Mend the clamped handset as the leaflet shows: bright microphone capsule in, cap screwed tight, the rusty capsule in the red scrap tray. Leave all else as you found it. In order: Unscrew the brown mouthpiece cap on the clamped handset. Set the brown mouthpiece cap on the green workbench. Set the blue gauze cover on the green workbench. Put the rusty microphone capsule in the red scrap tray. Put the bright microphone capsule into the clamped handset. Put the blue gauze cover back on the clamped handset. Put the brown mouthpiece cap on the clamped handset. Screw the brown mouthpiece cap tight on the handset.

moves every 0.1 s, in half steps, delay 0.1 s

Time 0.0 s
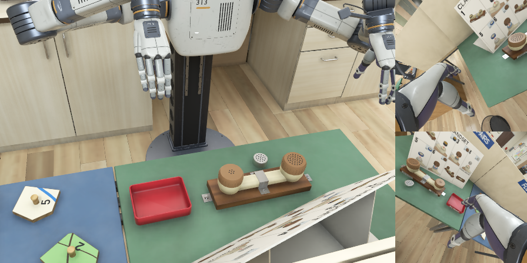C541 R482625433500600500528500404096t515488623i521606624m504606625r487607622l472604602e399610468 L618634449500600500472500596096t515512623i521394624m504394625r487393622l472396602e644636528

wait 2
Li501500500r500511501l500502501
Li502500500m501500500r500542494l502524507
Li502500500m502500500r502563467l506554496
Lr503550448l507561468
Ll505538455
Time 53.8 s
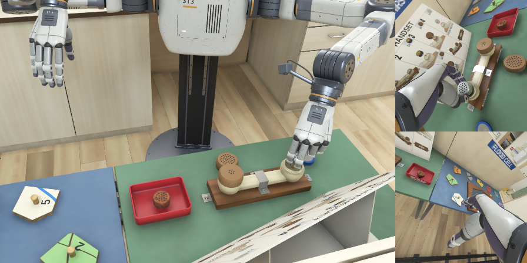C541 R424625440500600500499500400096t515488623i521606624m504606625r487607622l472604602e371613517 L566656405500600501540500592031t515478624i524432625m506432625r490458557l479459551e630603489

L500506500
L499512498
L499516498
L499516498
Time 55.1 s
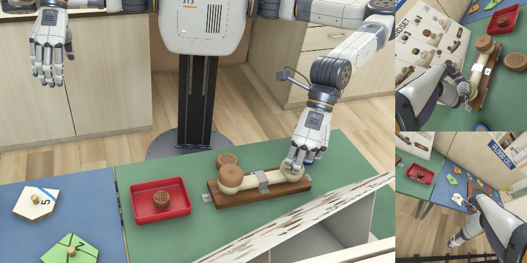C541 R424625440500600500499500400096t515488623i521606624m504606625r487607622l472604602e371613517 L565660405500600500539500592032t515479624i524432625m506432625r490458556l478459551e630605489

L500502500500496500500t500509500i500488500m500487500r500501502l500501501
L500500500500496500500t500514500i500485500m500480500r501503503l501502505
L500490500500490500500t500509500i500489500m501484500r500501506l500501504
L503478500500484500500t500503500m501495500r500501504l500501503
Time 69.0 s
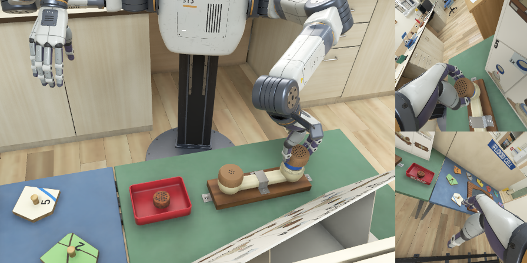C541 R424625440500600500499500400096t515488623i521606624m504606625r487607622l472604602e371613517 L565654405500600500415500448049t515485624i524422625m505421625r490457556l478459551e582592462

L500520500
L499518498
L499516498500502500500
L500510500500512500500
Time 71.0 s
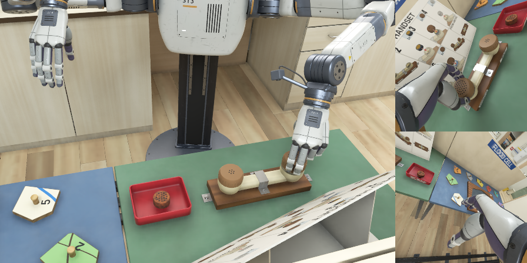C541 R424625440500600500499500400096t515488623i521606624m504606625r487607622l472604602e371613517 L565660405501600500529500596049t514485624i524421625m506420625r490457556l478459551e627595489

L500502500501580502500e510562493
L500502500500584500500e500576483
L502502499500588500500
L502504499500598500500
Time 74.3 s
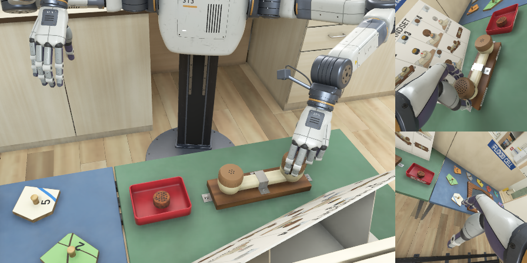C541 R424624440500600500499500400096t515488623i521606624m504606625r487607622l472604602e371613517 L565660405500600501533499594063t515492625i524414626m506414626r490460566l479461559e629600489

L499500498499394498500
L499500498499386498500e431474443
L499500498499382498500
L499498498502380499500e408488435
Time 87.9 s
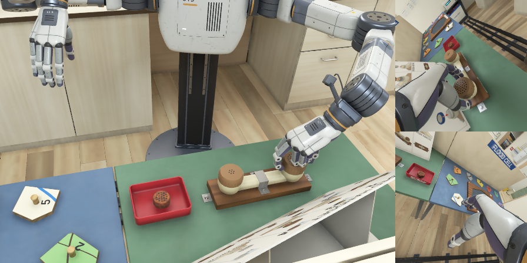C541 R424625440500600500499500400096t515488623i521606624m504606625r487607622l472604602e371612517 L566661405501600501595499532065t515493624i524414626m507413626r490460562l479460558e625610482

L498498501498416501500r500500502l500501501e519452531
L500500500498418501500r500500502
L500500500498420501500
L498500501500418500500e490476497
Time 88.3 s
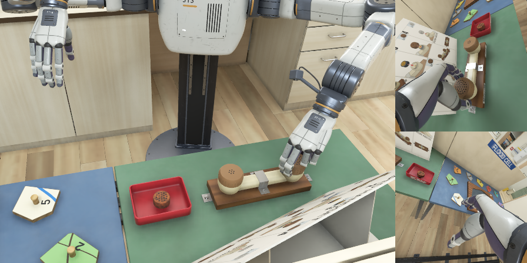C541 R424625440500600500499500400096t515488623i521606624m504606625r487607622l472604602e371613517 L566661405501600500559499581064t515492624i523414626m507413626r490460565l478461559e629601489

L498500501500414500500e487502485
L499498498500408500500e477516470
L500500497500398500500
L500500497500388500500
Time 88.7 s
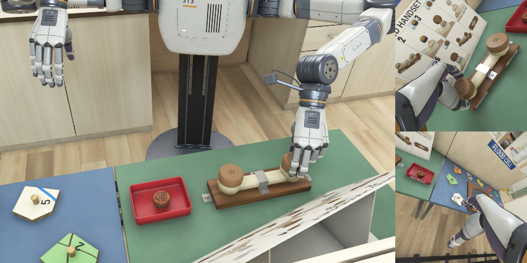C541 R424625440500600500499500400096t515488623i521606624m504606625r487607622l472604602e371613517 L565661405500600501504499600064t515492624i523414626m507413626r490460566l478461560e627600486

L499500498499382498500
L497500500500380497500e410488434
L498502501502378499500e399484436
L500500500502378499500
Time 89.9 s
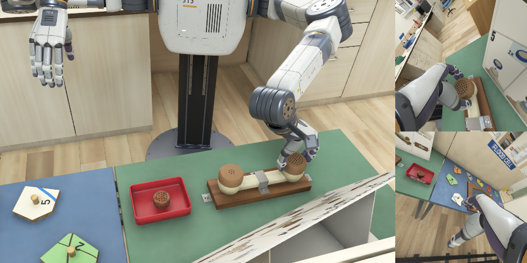C541 R424625440500600500499500400096t515488623i521606624m504606625r487607622l472604602e371613517 L565661405500600500414500448064t515492624i523414626m507413626r490460566l478461560e583597461

hold
Lt500495500i500504500m500505500
L500502500500502500500
L500502500500504500500t500495500i500505500m500505500
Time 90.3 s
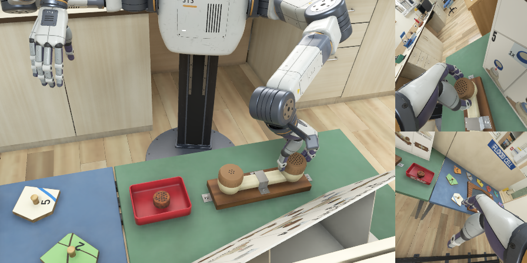C541 R424625440500600500499500400096t515488623i521606624m504606625r487607622l472604602e371613517 L565661405500600500415500448062t515492624i523415626m507415626r490460566l478461560e582597461

L500500500500504500500t500496500i500505500m500506500
L500500500500510500500t500501500i500505500
L500500500500520500500t500493500i500503500m500504499
L500500500500538500500t501476496i499510499m500510497r500499498l501499498
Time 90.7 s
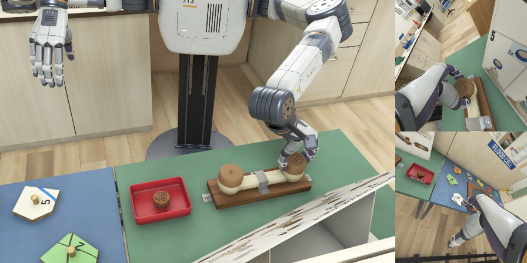C541 R424625440500600500499500400096t515488623i521606624m504606625r487607622l472604602e371613517 L565661405500600500413500451054t515489624i523420626m506420626r490460566l478461560e583596461

L500500500500560500500t503460490i499517497m499517495r500500497e530470515
L500500500500586500500t503458487i498521496m499520494r500500497l501500497
L500500500500606500500t503457486i498523495m499523493r500500497l501500497
L503500500501618502500r500500497e581468543
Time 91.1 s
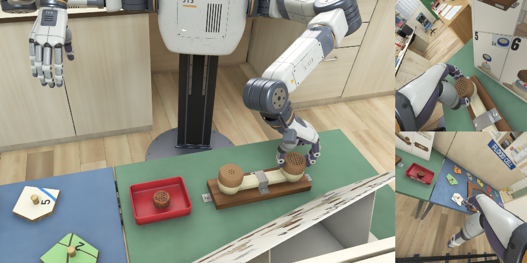C541 R424625440500600500499500400096t515488623i521606624m504606625r487607622l472604602e371613517 L565661405500600500401500488050t515485624i524421625m506420625r490460563l479461557e589591464

L503500500501620502500r500500497l500500498
L503500500500620500500t503457486r500500497l500500498e591486553
L500500500498620501500
L500500500498618501500r500499498l500499498e594512561
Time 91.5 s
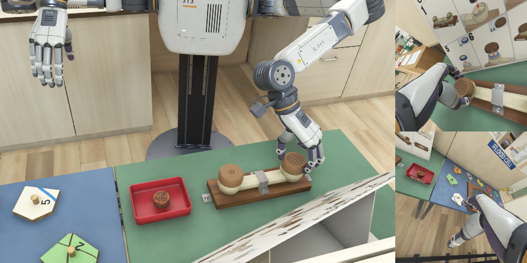C541 R424625440500600500499500400096t515488623i521606624m504606625r487607622l472604602e371613517 L565661405500600501424500565049t516486625i523421625m505421625r490460560l479461554e606587474

L503500500501616502500
L502500499500604500500e566522549
L502500499498592501500r500499498l500499499
L502500499500584503500
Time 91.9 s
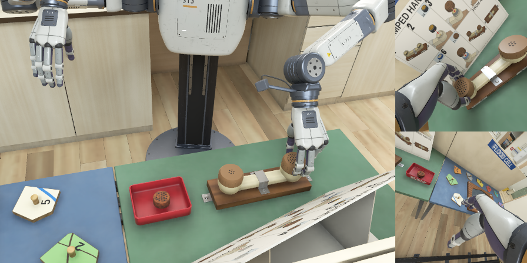C541 R424625440500600500499500400096t515488623i521606624m504606625r487607622l472604602e371613517 L565661405501600501494499600049t516486625i523421625m505421625r490459558l479460552e622590485

L502500499501580502500
L502500499500578503500r499498499l500499499
L500500500500578503500e516562499
L500500497500582500500e508584487
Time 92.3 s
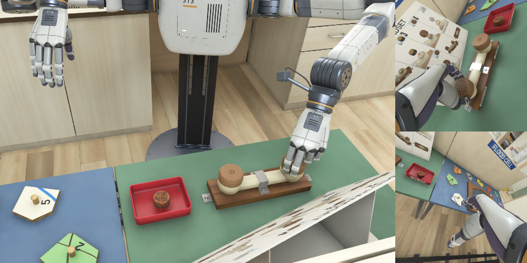C541 R424625440500600500499500400096t515488623i521606624m504606625r487607622l472604602e371613517 L565661405501600500549499587049t515486625i523421625m505421625r490458556l478459551e628597489

L499500498500586500500e493594473
Re500492503 L502500499500592500500e474582462
L502500499500606500500
L500500500500614500500
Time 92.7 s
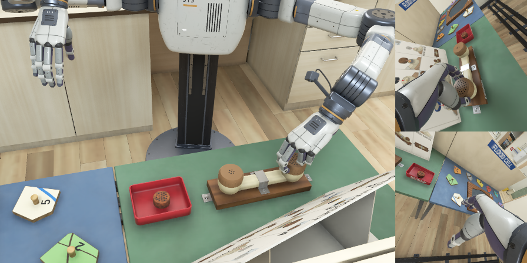C541 R424624440500600500499500400096t515488623i521606624m504606625r487607622l472604602e371612517 L565661405501600500589499546049t516486625i523421625m505421625r490457556l478458551e627613485

L499500498501612502500
L500500500501594502500t500457485m501522493
L498500501502556499500
hold
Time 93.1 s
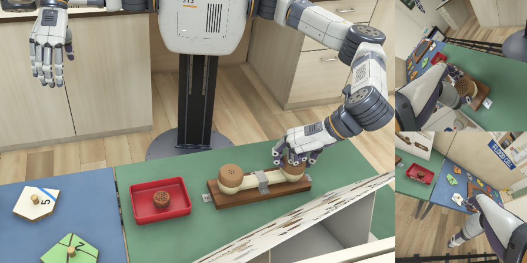C541 R424625440500600500499500400096t515488623i521606624m504606625r487607622l472604602e371612517 L565662405500600500598500482049t520486625i522421625m505422625r490457556l478458551e612618472

Lt492457485m501519494
hold
Lt492462489i500520496m501516495
Lt495484497i500509499m501507498
L502500506500502500500t500501500i500499500m500499500
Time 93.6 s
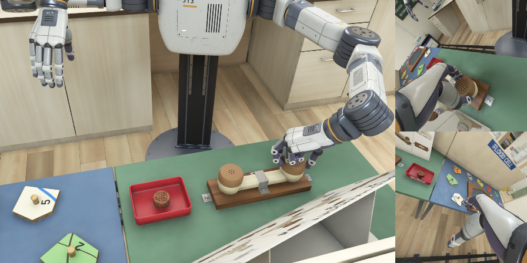C541 R424625439500600500499500400096t515488623i521606624m504606625r487607622l472604602e371612517 L565662404500600500595500469049t522486624i522420625m505423625r490457556l478458551e610618470

Lt500503500i500497500m500497500
L501500504502500499500t500504500i500495500m500496500
L501500502t497514499i501486500m501487500r500502504l500502503
L500500500500496497500t495517499i501484500m501480499r500501504l500501503
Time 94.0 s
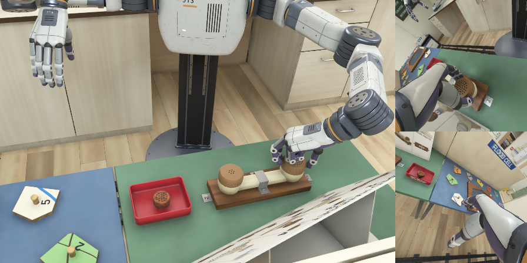C541 R424625440500600500499500400096t515488623i521606624m504606625r487607622l472604602e371612517 L565662405499600500595501469056t522489624i522417625m505419625r490457556l478458551e610618470

L500490500500484500500t495511500i502492500m501487500r500502507l501502506
L500476500500470500500t496503501m501496500r500500504l501500503e531486520
L503452500500460500500t497499500i501501500r500500503l500500503e537476525
Re502504496 L503432505500458500500r500500502l500500502e538466527
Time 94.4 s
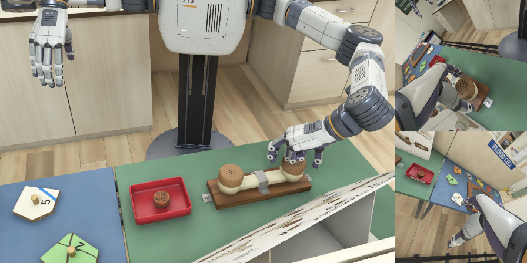C541 R424625440500600500499500400096t515488623i521606624m504606625r487607622l472604602e371612517 L565660405500600501597500475086t518504624i523404626m506403625r490459562l478460556e613617472

L511416519498458501500t499499500r500500502e550464540
L525412539500458500500r500500502e563462558
L542422563500458500500l501500501
L556444583500458500500r500501501
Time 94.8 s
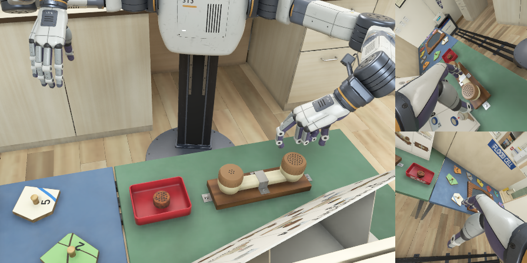C541 R424625439500600500499500400096t515488623i521606624m504606625r487607622l472604602e371613517 L567644409500600500600500508083t515503624i524404626m506404626r490459565l478460558e623610480

L563468593500458500500
L565486596500458500500r500501501l500501501
L565498596501458502500
L563500597501458502500
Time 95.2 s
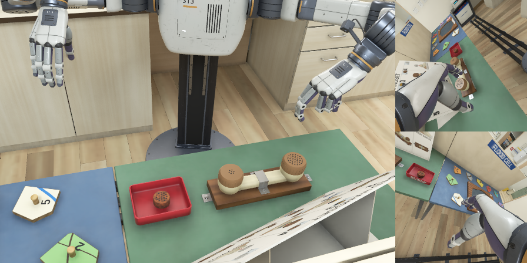C541 R424625440500600500499500400096t515488623i521606624m504606625r487607622l472604602e371613517 L579636426501600500593500537083t515502625i524404626m506404626r490460566l479460559e639609502

L555504586501458502500
L547508570500458500500
L529514545502458499500
L515520521502458499500
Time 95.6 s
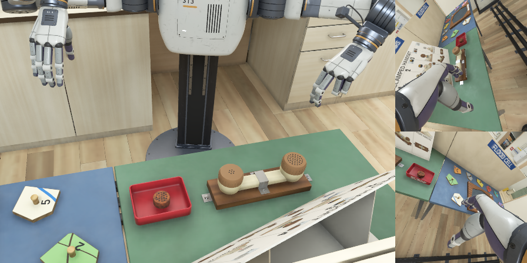C541 R424624440500600500499500400096t515488623i521606624m504606625r487607622l472604602e371613517 L590637444500600499578501562083t515502625i524404626m506404626r490460566l478461560e648613525

L503516505502472499500
L500508500500488500500
hold
hold
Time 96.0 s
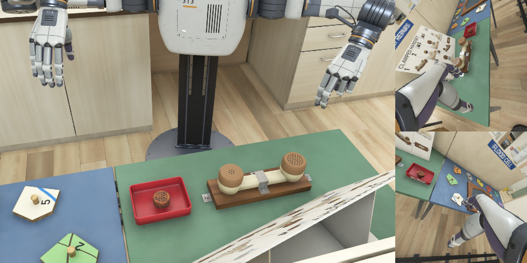C541 R424625440500600500499500400096t515488623i521606624m504606625r487607622l472604602e371613517 L592640447500600500564500577083t515502625i524404626m506404626r490460566l478461560e649614532

hold
hold
hold
hold
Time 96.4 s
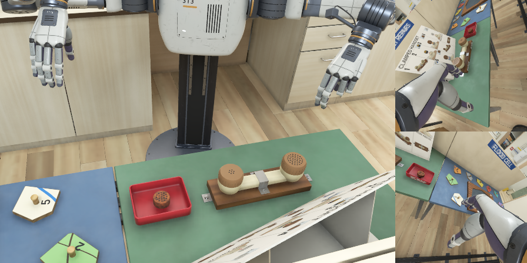C541 R424625440500600500499500400096t515488623i521606624m504606625r487607622l472604602e371613517 L592640447500600500564500577083t515502625i524404626m506404626r490460566l478461560e649614532

hold
hold
hold
hold
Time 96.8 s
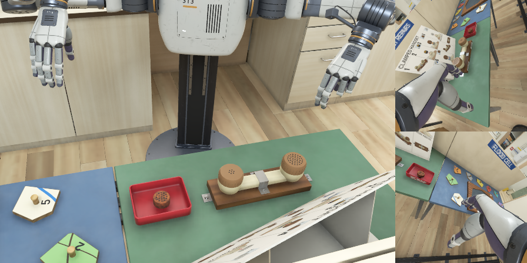C541 R424625440500600500499500400096t515488623i521606624m504606625r487607622l472604602e371613517 L592640447500600500564500577083t515502625i524404626m506404626r490460566l478461560e649614532

done
